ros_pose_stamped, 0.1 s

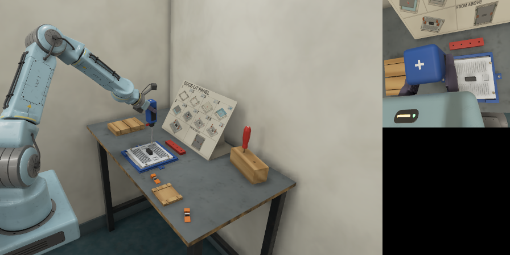R 640 248 1002, 77 4 -64, 5 -100 -1, 41. Base. Camera 71 -796 1481, 55 72 -43, 81 -59 4
pose: {position: {x: 0.6405, y: 0.2484, z: 1.0023}, orientation: {x: -0.905, y: -0.021, z: -0.425, w: 0.015}}
gripper: {position: 0.0413}
base: {forward: 0.0000, left: 0.0000, turn_left: 0.000}

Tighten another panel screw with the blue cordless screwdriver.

pose: {position: {x: 0.6407, y: 0.2494, z: 0.9970}, orientation: {x: -0.907, y: -0.020, z: -0.421, w: 0.017}}
gripper: {position: 0.0320}
base: {forward: 0.0000, left: 0.0001, turn_left: 0.000}
